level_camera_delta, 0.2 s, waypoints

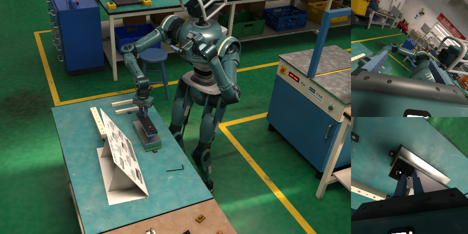R -139 1244 1732, 0 100 0, 93 0 -37, 17. L 59 759 1685, -56 11 82, 72 -41 55, 110. Base. Camera 1367, 2 59 81, 100 -4 0

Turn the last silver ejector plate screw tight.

R499500500500447500483 L500500500 B500500500
